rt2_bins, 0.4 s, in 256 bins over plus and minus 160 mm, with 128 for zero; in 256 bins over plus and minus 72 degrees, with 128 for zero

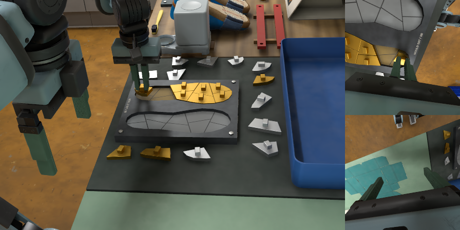R 424 -145 299, 0 0 -100, 0 100 0, 110. L 356 351 54, 0 0 -100, -100 -10 0, 11. Base. Camera 715 -589 695, -23 77 -60, 97 23 -9

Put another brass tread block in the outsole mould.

0 128 128 128 128 128 128 0 129 128 125 128 128 128 255 128 128 128
